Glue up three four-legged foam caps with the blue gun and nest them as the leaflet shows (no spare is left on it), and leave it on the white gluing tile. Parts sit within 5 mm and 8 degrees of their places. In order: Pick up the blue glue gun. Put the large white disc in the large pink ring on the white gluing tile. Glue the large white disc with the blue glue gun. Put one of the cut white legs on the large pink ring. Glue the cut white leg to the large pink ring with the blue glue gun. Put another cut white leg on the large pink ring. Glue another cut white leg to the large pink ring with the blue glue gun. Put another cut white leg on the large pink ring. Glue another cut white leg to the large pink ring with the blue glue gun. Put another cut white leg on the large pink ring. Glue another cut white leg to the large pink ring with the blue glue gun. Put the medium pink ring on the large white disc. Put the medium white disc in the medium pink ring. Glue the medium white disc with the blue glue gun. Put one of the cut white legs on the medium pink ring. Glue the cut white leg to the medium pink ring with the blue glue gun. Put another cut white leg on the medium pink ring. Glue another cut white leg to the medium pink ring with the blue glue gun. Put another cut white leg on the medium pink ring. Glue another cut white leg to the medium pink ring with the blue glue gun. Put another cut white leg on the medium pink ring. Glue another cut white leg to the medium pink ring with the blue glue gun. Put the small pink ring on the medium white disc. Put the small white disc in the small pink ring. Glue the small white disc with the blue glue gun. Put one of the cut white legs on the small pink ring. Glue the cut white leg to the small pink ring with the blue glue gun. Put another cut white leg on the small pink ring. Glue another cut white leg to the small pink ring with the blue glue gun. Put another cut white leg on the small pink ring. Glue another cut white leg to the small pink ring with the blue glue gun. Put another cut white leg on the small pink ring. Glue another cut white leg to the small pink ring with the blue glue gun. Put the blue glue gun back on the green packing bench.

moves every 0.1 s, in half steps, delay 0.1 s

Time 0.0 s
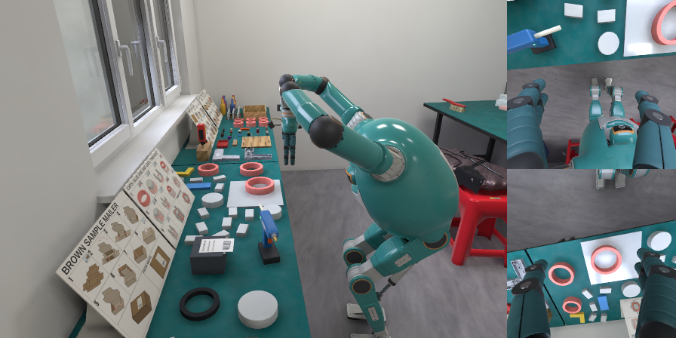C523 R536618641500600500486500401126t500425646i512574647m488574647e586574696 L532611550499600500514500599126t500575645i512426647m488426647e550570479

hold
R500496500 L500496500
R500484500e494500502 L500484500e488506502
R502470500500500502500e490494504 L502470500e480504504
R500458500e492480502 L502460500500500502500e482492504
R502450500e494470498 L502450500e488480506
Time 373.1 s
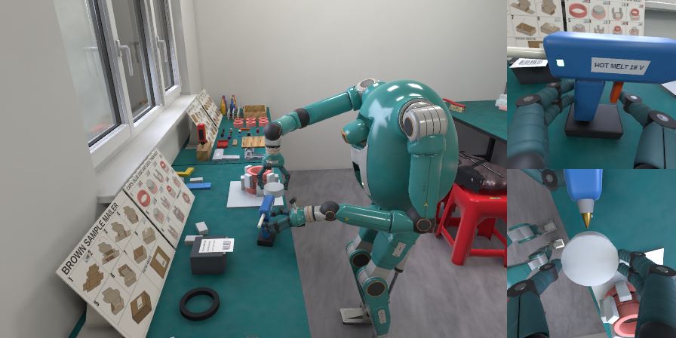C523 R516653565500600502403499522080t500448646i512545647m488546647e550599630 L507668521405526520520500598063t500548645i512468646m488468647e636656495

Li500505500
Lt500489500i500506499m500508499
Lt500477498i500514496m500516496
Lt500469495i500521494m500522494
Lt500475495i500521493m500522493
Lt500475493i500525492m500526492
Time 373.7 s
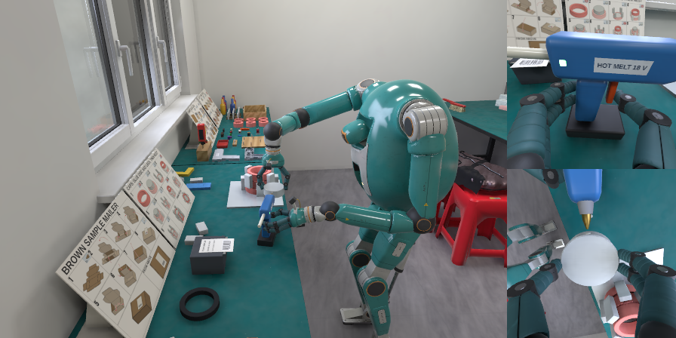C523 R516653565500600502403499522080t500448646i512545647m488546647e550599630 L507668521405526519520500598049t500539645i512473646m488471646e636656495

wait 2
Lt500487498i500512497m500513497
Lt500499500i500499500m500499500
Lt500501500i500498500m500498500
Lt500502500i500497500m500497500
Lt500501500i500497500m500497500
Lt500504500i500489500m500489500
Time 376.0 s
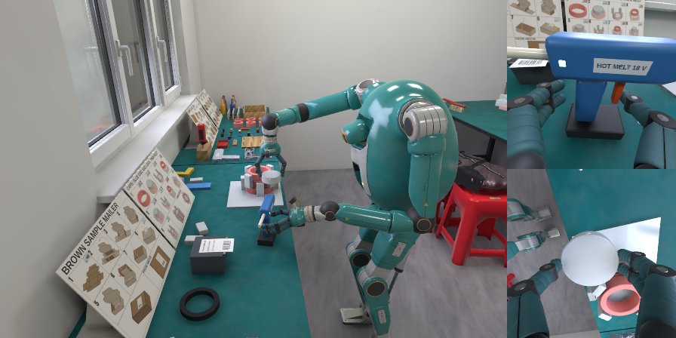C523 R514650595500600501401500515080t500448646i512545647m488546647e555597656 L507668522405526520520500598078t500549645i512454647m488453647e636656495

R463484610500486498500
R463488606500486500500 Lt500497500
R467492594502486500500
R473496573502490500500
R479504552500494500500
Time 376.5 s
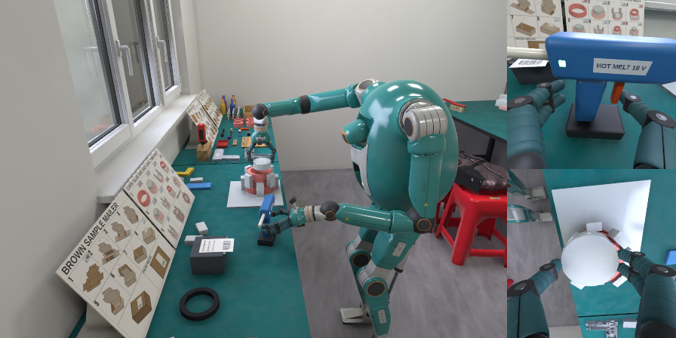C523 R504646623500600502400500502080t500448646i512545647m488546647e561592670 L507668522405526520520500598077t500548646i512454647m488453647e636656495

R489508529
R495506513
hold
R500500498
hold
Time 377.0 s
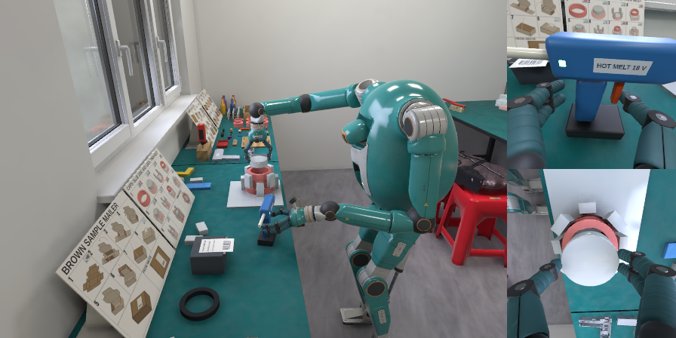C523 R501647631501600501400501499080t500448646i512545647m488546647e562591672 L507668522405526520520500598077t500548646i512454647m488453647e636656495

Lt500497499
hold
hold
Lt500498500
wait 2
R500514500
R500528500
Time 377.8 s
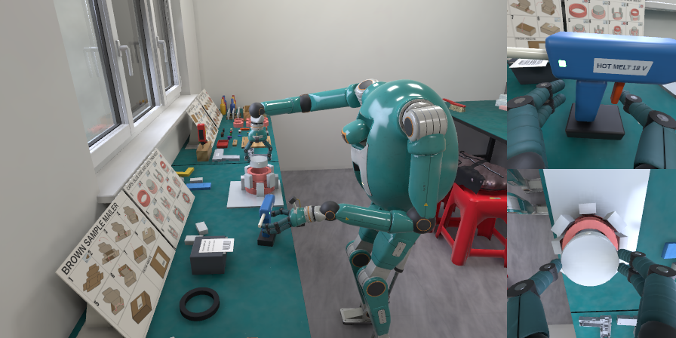C523 R501647630500600501400500499080t500448646i512545647m488546647e562591672 L507668522405526520520500598077t500548645i512454647m488453647e636656495

R502532500
R500524500502500502500
R500520500
R500518500
R500516500
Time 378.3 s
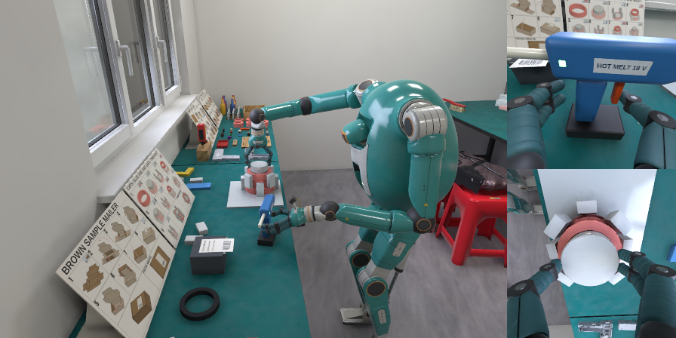C523 R501654630500600502400500499080t500448646i512545647m488546647e563594672 L507668522405526520520500598077t500548645i512454647m488453647e636656495

R500516500 Lt500497501
R500516498
R500512498t500508500i500494500m500494499
R500506498t500503500i500498500m500498500
Rt500499500i500501500m500501500
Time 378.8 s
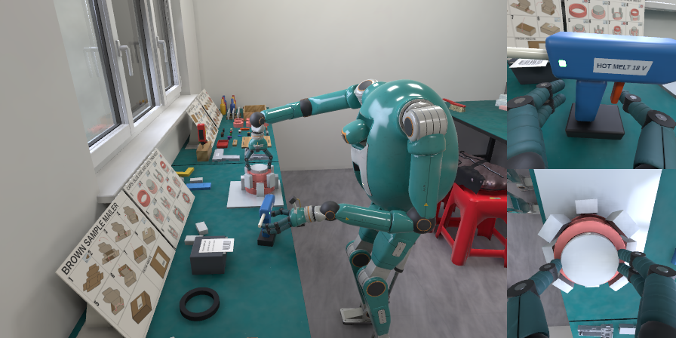C523 R501658630500600502400500499080t500448646i512545647m488546647e563596671 L507668522405526520520500598077t500547646i512454647m488453647e636656495

Rt500498500i500502500m500502500
Rt500497500i500503500m500503500
Rt500496500i500504500m500505500
Rt500495500i500508500m500507500 Lt500498500
Rt500499500m500506500 Lt500498499
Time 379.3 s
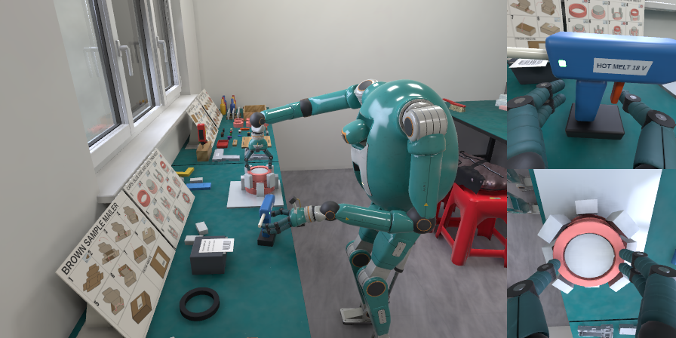C523 R501658630500600502400500499089t500444646i512549647m488550647e563596671 L507668522405526520520500598077t500547646i512454647m488453647e636656495

hold
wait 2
Lt500497500
R500498500t500506500i500496500m500496500
R500488498500504500500t500514500i500488500m500489500
R500478496500512500500m500489500
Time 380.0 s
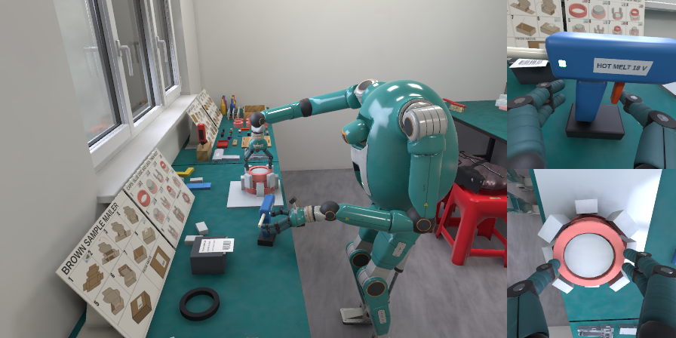C523 R502658630500600502400500499089t500446646i512553647m488553647e563596671 L507668522405526520520500598077t500548645i512454647m488453647e636656495

R502480496500522502500i500489500m500489500
R501490494502530504500i500495500m500495500
R501498492504540504500t500502500i500496500m500496500e498498498
R501498490505548506500t500495500 Lt500497501
R501498490505558506500t500502499i500494499m500494499
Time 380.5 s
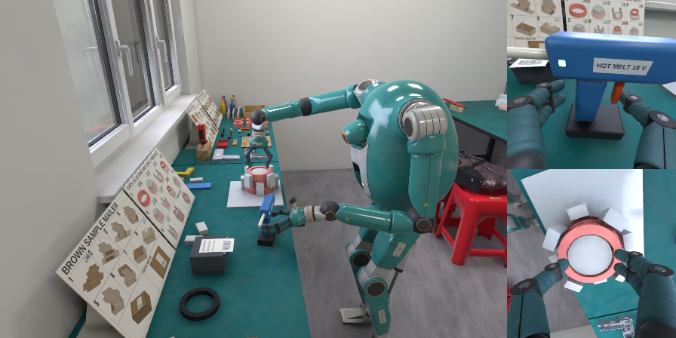C523 R502654629498600505404497526066t500457646i512540647m488541647e563595671 L507668522405526520520500598077t500548645i512454647m488453647e636656495

R501498488503564506500t500501500i500499500m500499500
R501500486505572508500t500507499i500497500m500497500
R500500484507576507500t500501500i500501500m500501500
R501500486507574507500t500501500i500502500m500501500
R501500488505570508500
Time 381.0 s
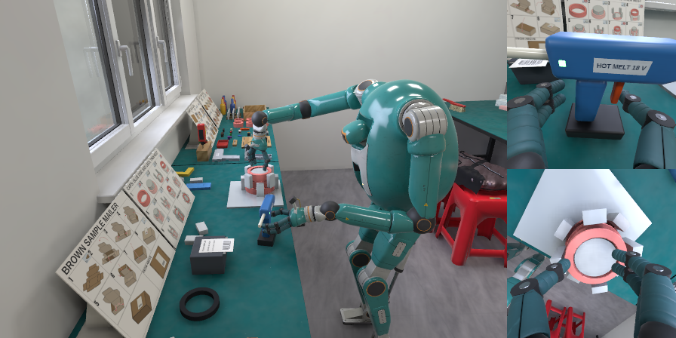C523 R502654625497599512438488578061t500460645i512537646m488538647e561598667 L507668522405526520520500598077t500547646i512454647m488453647e636656495

R501502490505562508500e492506483 Lt500498500
R501502490505554506500e492504483
R499502492503546506500e494504483 Lt500498499
R501506492502538504500e496508484
R501508494502530502500
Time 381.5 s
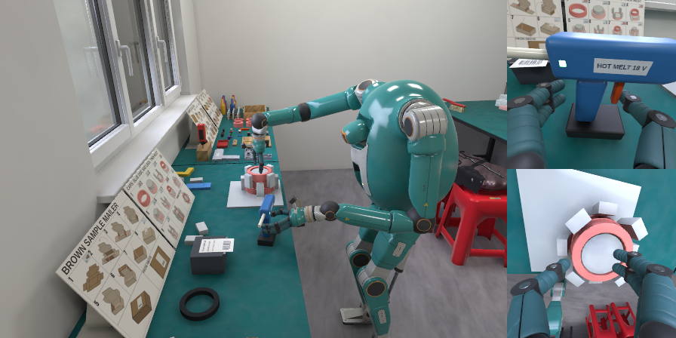C523 R502654623498598517485482597063t500459645i512539646m488539647e559600662 L507668522405526520520500598077t500548646i512454647m488453647e636656495

R500512496502522502500
R498516498 Lt500497500
R500524500500504500500
R502528500
R500526500
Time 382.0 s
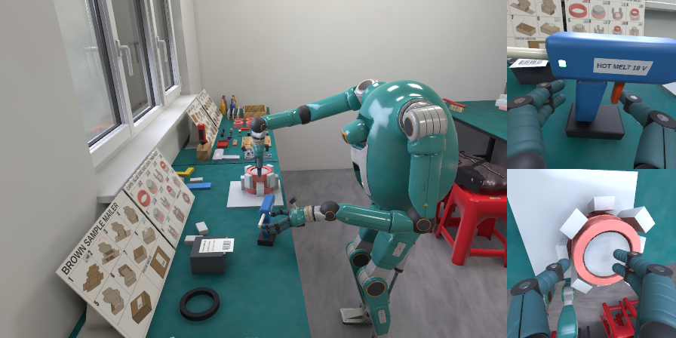C523 R502659622500598519499481598063t500459645i512539646m488539647e559603660 L507668522405526520520500598077t500548645i512454647m488453647e636656495

R500518500
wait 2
Lt500497501
hold
R498500504
R499500508
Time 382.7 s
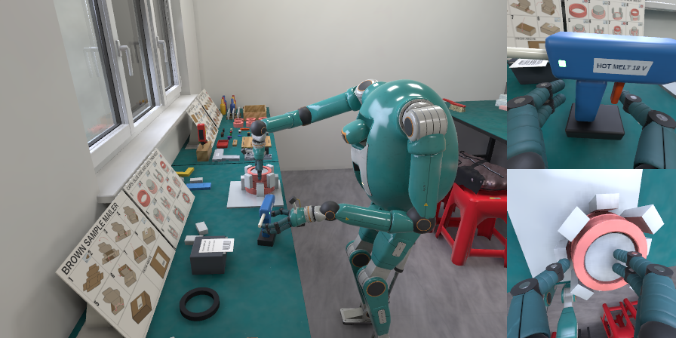C523 R502662622500598519499481598063t500459645i512539646m488539647e560604659 L507668522405526520520500598077t500548646i512454647m488453647e636656495

R499500506
hold
hold
R500498500 Lt500498500
hold
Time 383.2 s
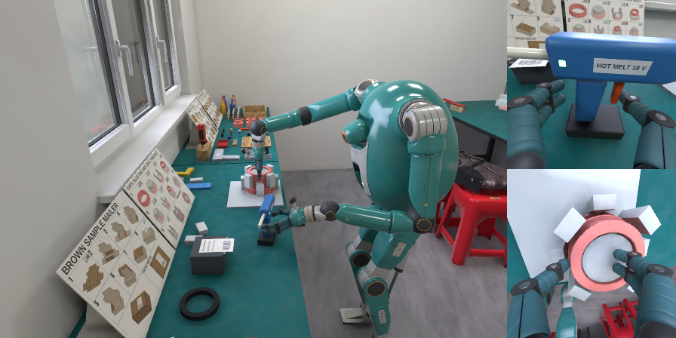C523 R502662623500598519499481598063t500459645i512539646m488539647e560604660 L507668522405526520520500598077t500547646i512454647m488453647e636656495

hold
Lt500498499
R498500502
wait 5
R500500502
hold
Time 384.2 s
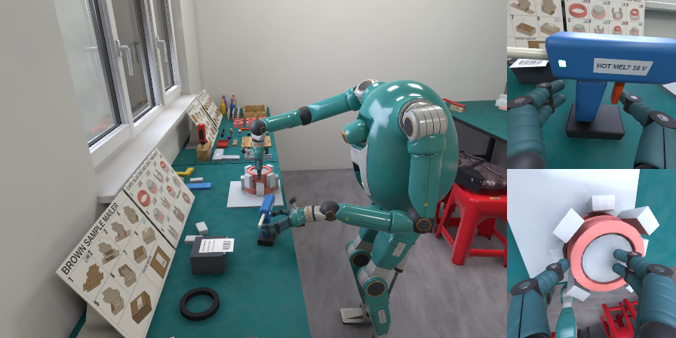C523 R502662624500598519499481598063t500459645i512539646m488539647e560604660 L507668522405526520520500598077t500548645i512454647m488453647e636656495

Lt500497501
hold
hold
hold
R500502502
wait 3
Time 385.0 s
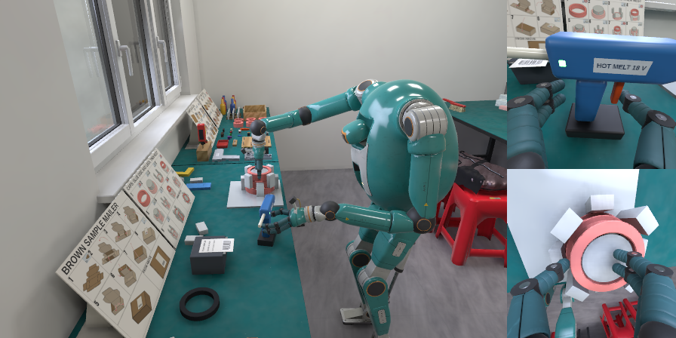C523 R502662624500598519499481598063t500459645i512539646m488539647e560604660 L507668522405526520520500598077t500547646i512454647m488453647e636656495

Lt500497500
hold
Lt500498499
R500498502
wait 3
Lt500497500
hold
R500500502
hold
Lt500497501
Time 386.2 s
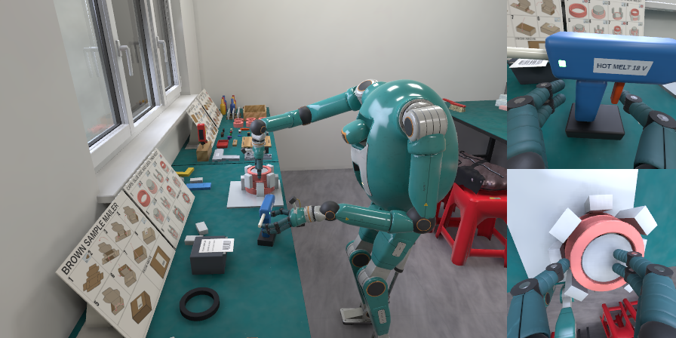C523 R502662625500598519499481598063t500459645i512539646m488539647e560604661 L507668522405526520520500598077t500548645i512454647m488453647e636656495

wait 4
R500500502
hold
hold
hold
R500484496 L512496501t500501500i500497500m500497500
R499466494t500504500i500496500m500496500 L528492503t500502500
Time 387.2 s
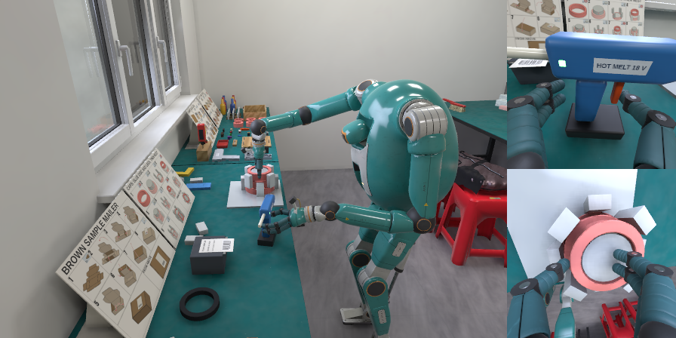C523 R502662625500598519499481598063t500459645i512539646m488539647e560604661 L507668522405526520520500598077t500547646i512454647m488453647e636656495

R500446496500498500500t500505500i500495500m500495500 L548488499
R502438502500494500500t500505500m500495500 L561480488500502500500t500502500e556490474
R503450508498480498500t500501500i500499500m500499500 L565462463498506496500t500502500e551480432
R503470514495464494500t500505500i500496500m500496500 L558446442495510490500e535466394
R504482518495452492500t500502500i500499500m500499500 L547430425492516483500e509444354
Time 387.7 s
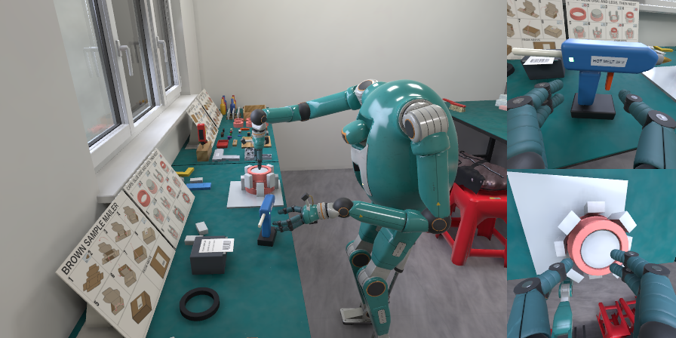C523 R502649625499598518492482598054t500464646i512535646m488535647e559599663 L520663518406527521522500598082t500550646i512451647m488451647e648654489

R504486520495442492500t500506499i500496499m500496499 L535422414492520479500
R506492523493436493500t500499500i500499500m500499500 L529420413492522477500
R507494525493432495500t500499500m500500501 L527422411490524477500
R505494526494434497500m500501501 L523422413490524479500
R504496524494438497500e515484531 L521422415492522479500
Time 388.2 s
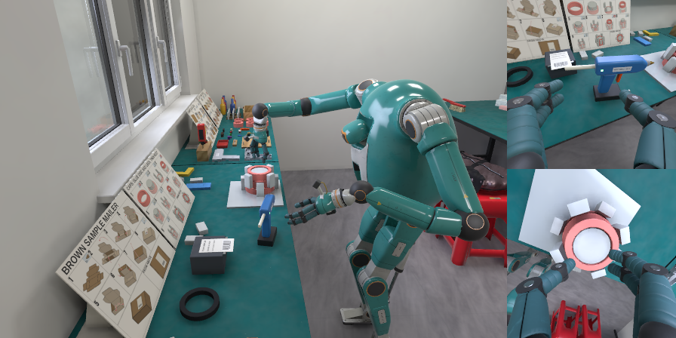C523 R503646631497599511442489581049t500467645i512533646m488532647e563595671 L530643496418546533539503592083t500550646i512451647m488450647e647629447

R504498522496444496500e513484527 L518426420494520481500
R504498520496450498500 L513432428494520483500e499374456
R504498516496458498500 L510444443497516486500
R503498514498466500500 L508460461499510492500
R503500512498474500500 L506478477
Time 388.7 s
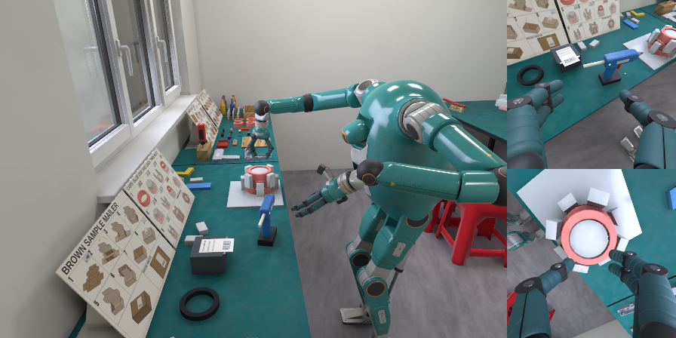C523 R504645636496600504410494543050t500466645i512533646m488533647e567592678 L535624477433561544555501583083t500550646i512451647m488450647e646592429

R503500512498482500500
R501500508500490500500
R500500502500496500500 L500502500
hold
hold
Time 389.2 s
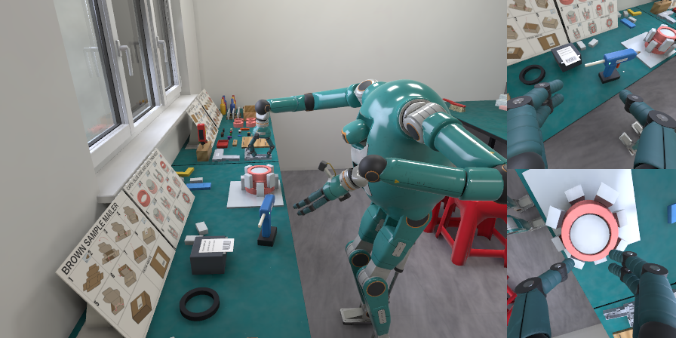C523 R505645638495600503405495529050t500466645i512533646m488533647e569591680 L536622474435561545557500582083t500550646i512451647m488450647e646592429

hold
B501500504
B504499513
B508498524
L498500500 B512497536
B516497547
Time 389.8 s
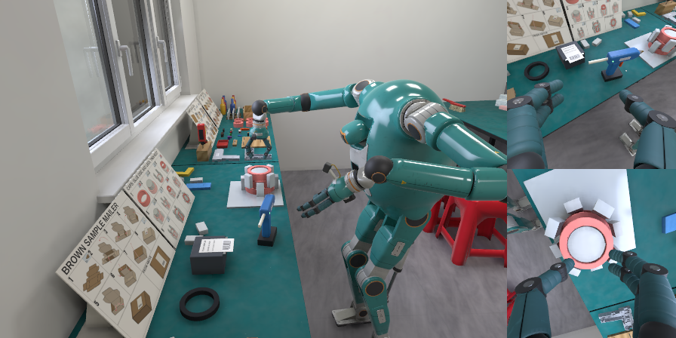C523 R500645632495600502403494525050t500466645i512533646m488533647e563591678 L539622469433561541552500585083t500550646i512451647m488450647e650592429

B519497556
B521497564
B523496570
B525496574
B526496577
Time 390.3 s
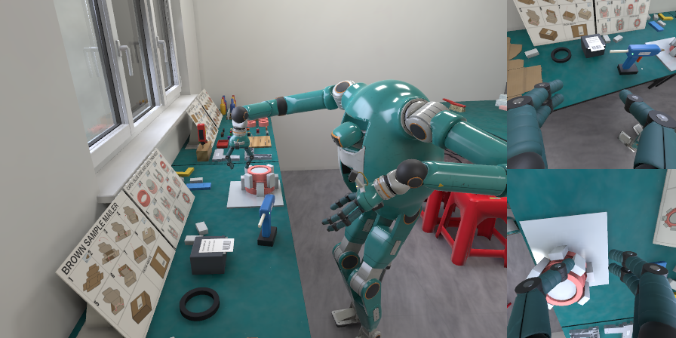C523 R480645605495600501400495505050t500466645i512533646m488533647e531591661 L551622453426561527534500594083t500550646i512451647m488450647e669592437

B526496579
B526496579
B525496576
B523496572
B522496567
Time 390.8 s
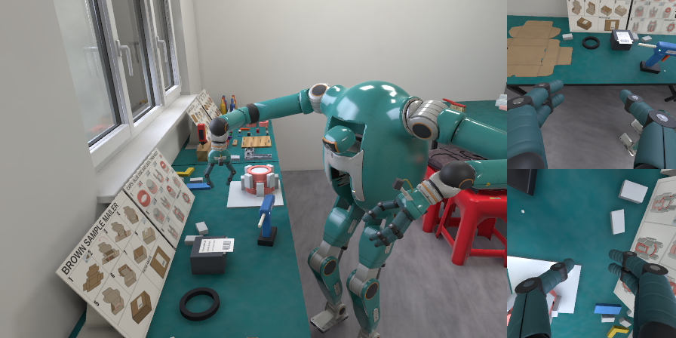C523 R460645555495600500404495473050t500466645i512533646m488533647e494591629 L575622434421561502503500600083t500550646i512451647m488450647e691592454

B519497559
B516497550
B513498540
B510498530
B506499518
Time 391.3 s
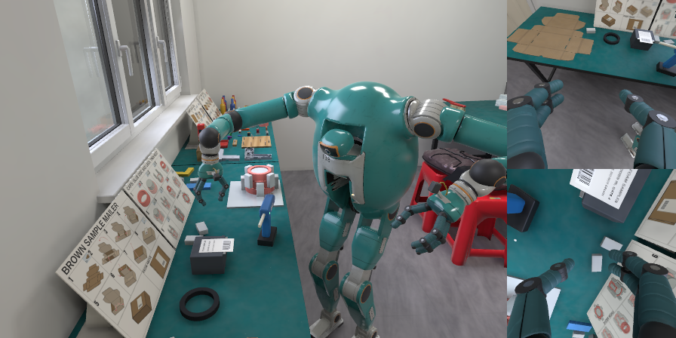C523 R457645523495600499411495455050t500466645i512533646m488533647e475591599 L593622426422561487484500599083t500550646i512451647m488450647e704592469

hold
hold
R502500501500498500500 B500500500
R496504505500492500500
R492508509498482499500
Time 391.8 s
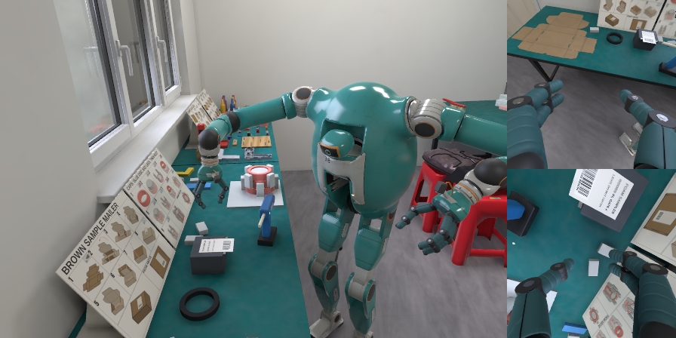C523 R457645520495600498412495452050t500466645i512533646m488533647e472591594 L596622425422561485482500598083t500550646i512451647m488450647e705592472

R491508514498470499500
R490506515497460500500
R490508515496450499500
R489512517496440499500
R486514520494432501500
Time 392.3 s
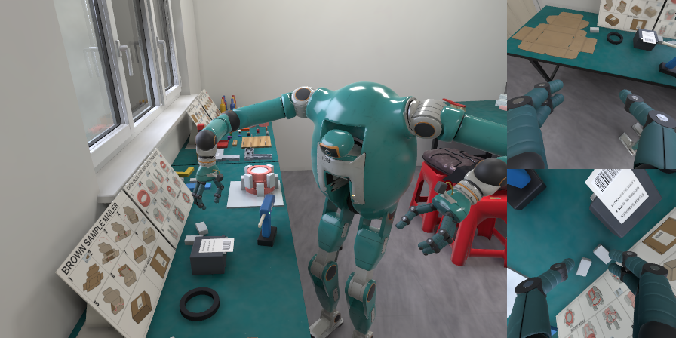C523 R455647523497600495430494429050t500466645i512533646m488533647e472591599 L595622425422561485482500598083t500550646i512451647m488450647e705592472

R484516523492424504500
R483516525491416505500
R483518527491412505500
R481518526489412507500
R481518526488412508500
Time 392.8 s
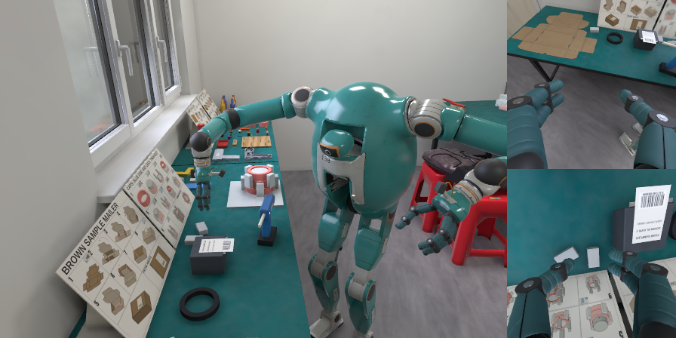C523 R450652529502599486503486401050t500466645i512533646m488533647e472591608 L595622425422561485482500598083t500550646i512451647m488450647e705592472

R481520526487412510500
R483520527486412511500
R481520526485412516500e504498529
R481522526483414517500e505498525
R483524527483414517500
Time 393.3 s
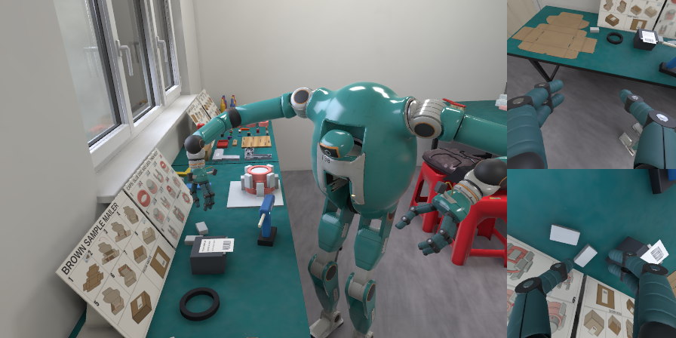C523 R446656535507597477569478431050t500466645i512533646m488533647e474592616 L595622425422561485482500598083t500550646i512451647m488450647e705592472

R481522526482416519500
R484526526482420519500
R485524521482426519500
R485522519485436519500
R488522518487446516500
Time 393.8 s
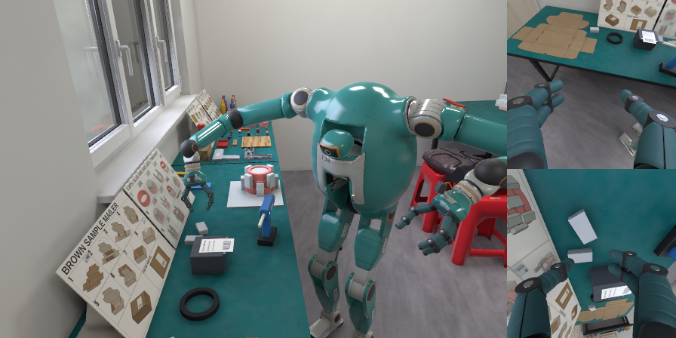C523 R441663542513594468599488506050t500466645i512533646m488533647e476594621 L595622425422561485482500598083t500550646i512451647m488450647e705592472

R490522515489454514500
R491522514491464511500
R490528512494476508500
R491530511496486505500
R496522505
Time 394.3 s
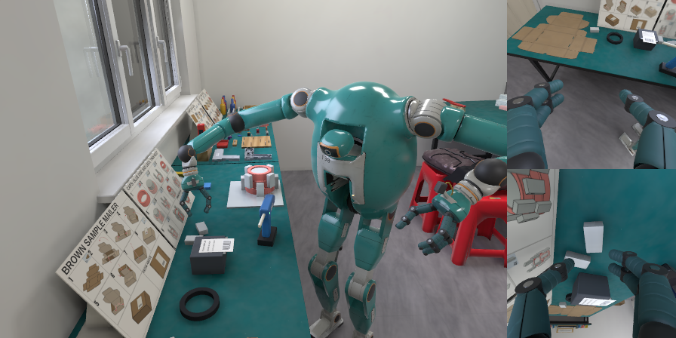C523 R439670546516592464592499539050t500466645i512533646m488533647e477599622 L595622425422561485482500598083t500550646i512451647m488450647e705592472

hold
hold
hold
R501514508500502500500
R500528516500504500500
R502536517500504500500
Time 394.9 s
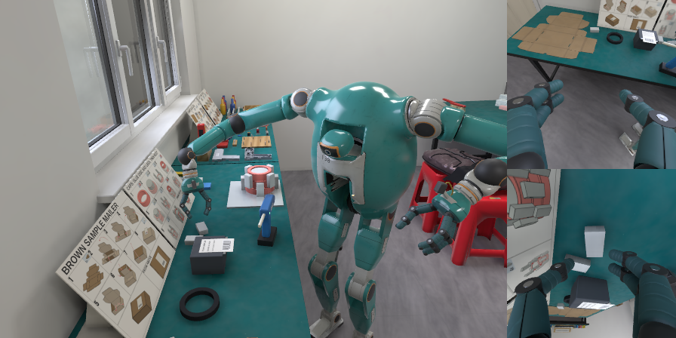C523 R438673547516592464592500540050t500466645i512533646m488533647e478600622 L595622425422561485482500598083t500550646i512451647m488450647e705591472

R501536511499504502500
R501538506
R501534498
R501530496
R503528497
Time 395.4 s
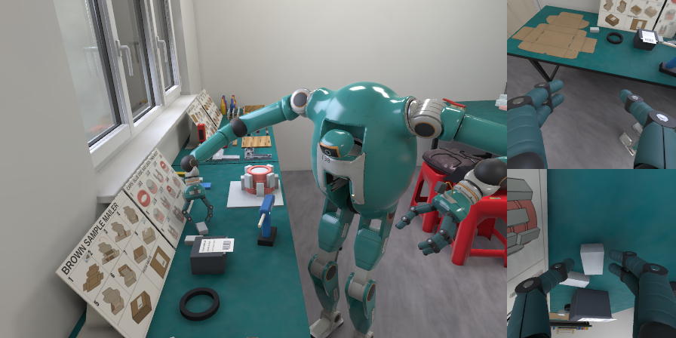C523 R439682550515592463593500538050t500466645i512533646m488533647e480605622 L595622425422561485482500598083t500550646i512451647m488450647e705591472

R501516498
Re497496497
Rt500505500i500496500m500494499
hold
Rt500505500i500496501m500494500
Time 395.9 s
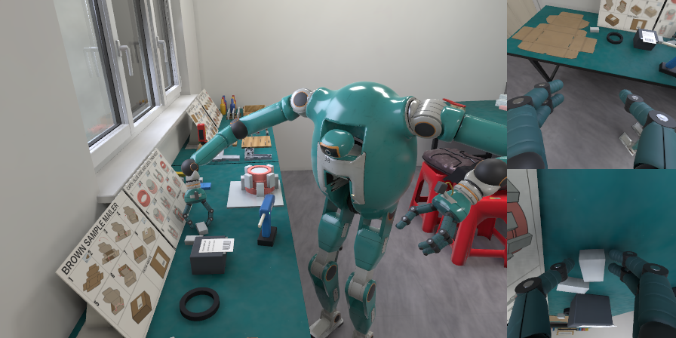C523 R439686549515592463593500538049t500467645i512533646m488532647e480606620 L596622425422561485482500598083t500550646i512451647m488450647e705591472

Rt500505500i500496501m500495500
R498504499t500505500m500495500
Rt500505500i500500501m500495500
Rt500505500m500495500
Rt500502499i500497499m500498499
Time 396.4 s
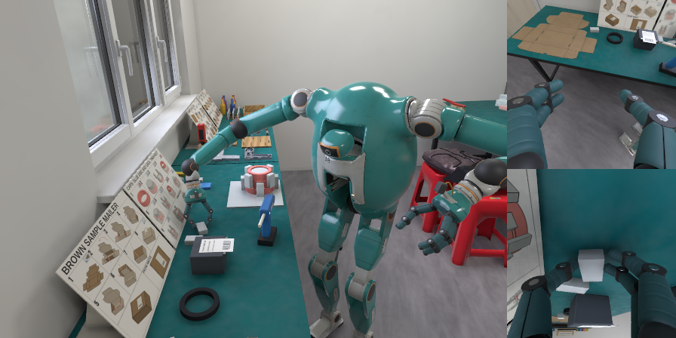C523 R439685549515592464593500538037t500474646i512532647m488525647e480606620 L596622425422561485482500598083t500550646i512451647m488450647e705591472

Rt500505498i500493499m500495498
Rt500508497i500491498m500493497
Ri500491499m500493498
R498504499m500492498
Rt500507498i500495500m500490498
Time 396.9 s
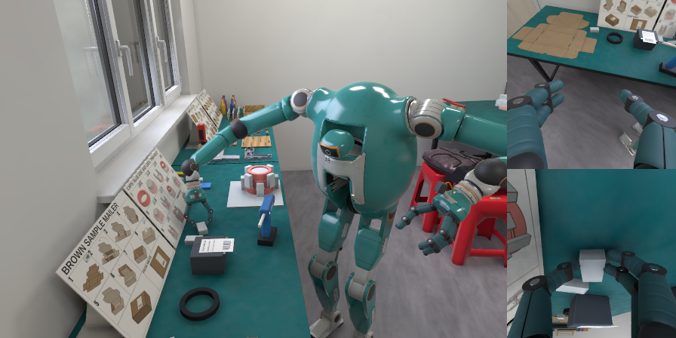C523 R439686549515592464593500538034t500476645i512530646m488525646e480606620 L596622425422561485482500598083t500550646i512451647m488450647e705592472

hold
hold
R498480499502500501500
R499454494
R510428485500498503500t500506499i500499500m500491498
R529416474503498503500t500505499i500501500m500492498
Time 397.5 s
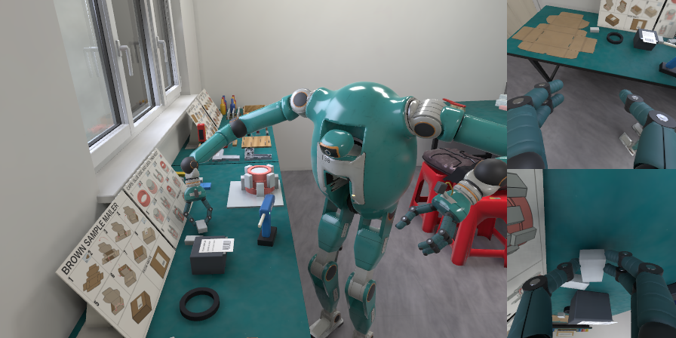C523 R439681549514592464593500538032t500477645i512526646m488525647e479604621 L595622425422561485482500598083t500550646i512451647m488450647e705592472

R544408461506498502500
R555408452507496504500
R560412448509496505500t500504499i500499500m500494499
R560414448509496505500i500498500
R556424450507496504500t500503500i500499500m500495499e484468469
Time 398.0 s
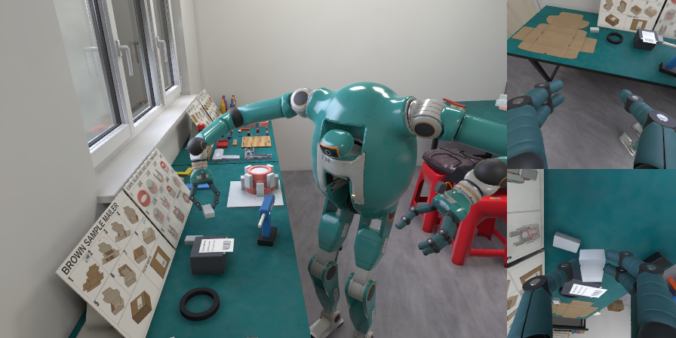C523 R450658538511595470592502540033t500476645i512527646m488525647e476593623 L595622425422561485482500598083t500550646i512451647m488450647e705592472

R548436457507496504500
R537452468t500504499i500499500m500493498
R526466477503498500500t500503499m500495499
R513484487
R504496495t500504499m500494499
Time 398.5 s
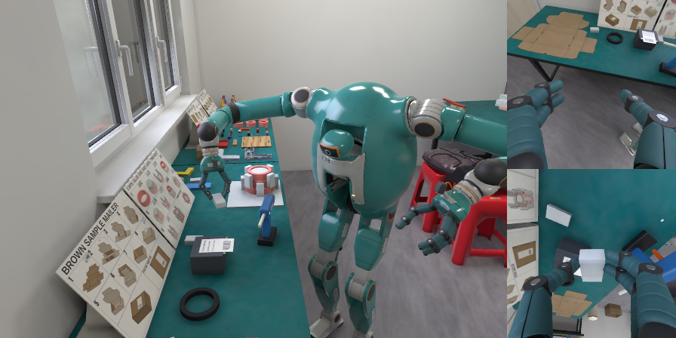C523 R462642528509596475591503542033t500476646i512527646m488525647e473587616 L595622425422561485482500598083t500550646i512451647m488450647e705591472

Rt500505499
Rt500506498i500498499m500493498
hold
Rt500507498i500497499m500492498
hold
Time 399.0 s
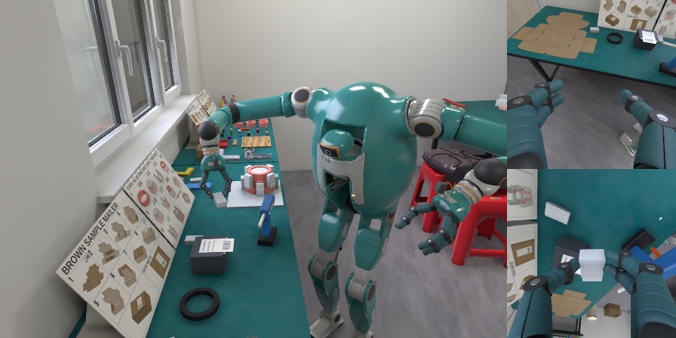C523 R462641528509596475590502543032t500476645i512526646m488524647e473587615 L595622425422561485482500598083t500550646i512451647m488450647e705591472

hold
R499500502
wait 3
B499500497
B497501490
B493502478
B489503466
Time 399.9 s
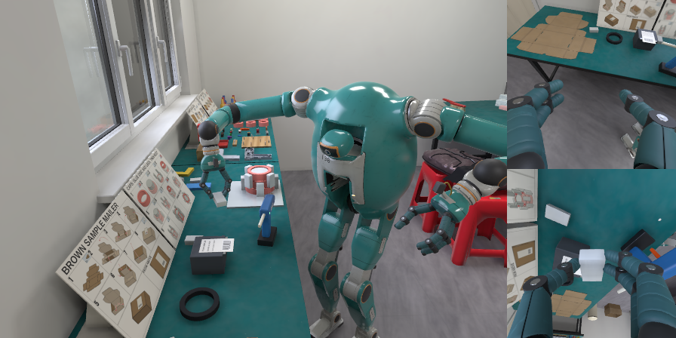C523 R462642530509596475591502542032t500476645i512526646m488524647e474587617 L594622425422561486483500598083t500550646i512451647m488450647e705592471

B486503456
B483504447
B480505438
B478506431
B477507426
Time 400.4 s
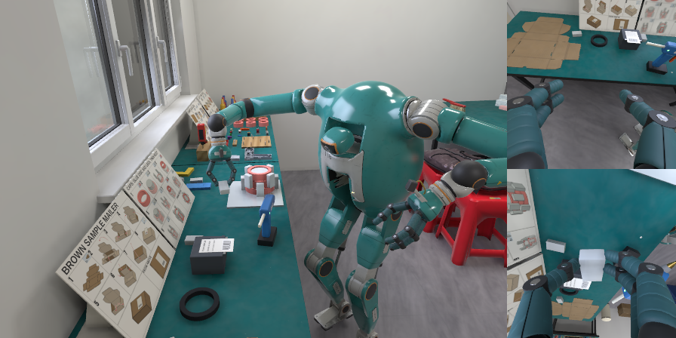C523 R466642558505596474597502525032t500476645i512526646m488524647e493587642 L578622432421562500500500600083t500550646i512451647m488450647e694591457

B476507423
B476507421
B476507421
B476507422
B477507426
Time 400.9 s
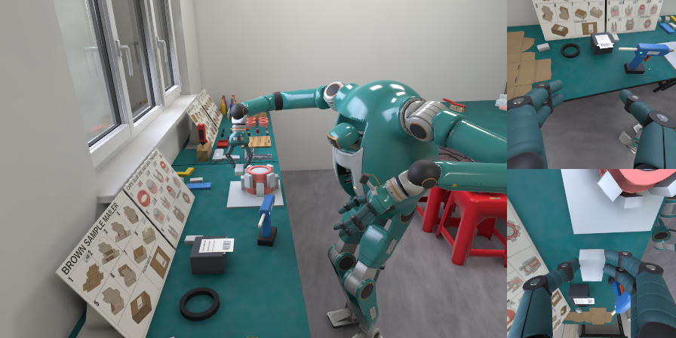C523 R482641602497596474600502497032t500476645i512526646m488524647e532587674 L554622449424561523529500596083t500550646i512451647m488450647e673591440

B478506432
B481505439
B484504447
B486504457
B489503468
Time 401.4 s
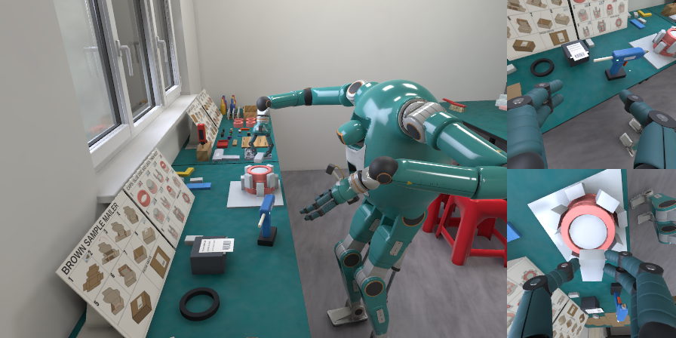C523 R506641634490596475596502472032t500476645i512526646m488524647e572587692 L538622468432561540551500586083t500550646i512451647m488450647e651591431

B493502478
B497501490
hold
hold
hold
